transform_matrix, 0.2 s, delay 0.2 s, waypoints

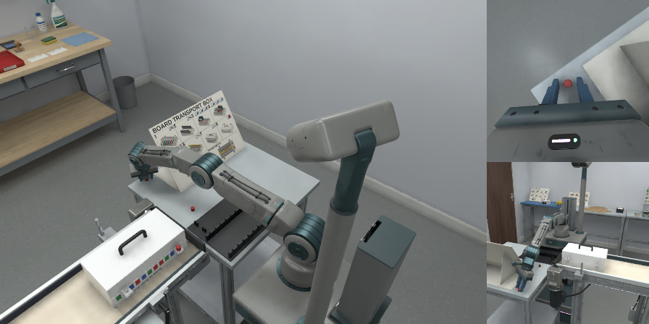R 852 42 14, 37 -21 -91, -49 -87 0, 34. Base. Camera -246 622 1090, 51 -57 -65, -75 -67 -1
matrix: 0.789 -0.492 0.368 0.852 -0.447 -0.871 -0.205 0.042 0.421 -0.002 -0.907 0.014; gripper: 0.034
base: 0.000 0.000 0.000

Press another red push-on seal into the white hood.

matrix: 0.790 -0.490 0.369 0.852 -0.445 -0.872 -0.205 0.042 0.422 -0.002 -0.907 0.012; gripper: 0.000
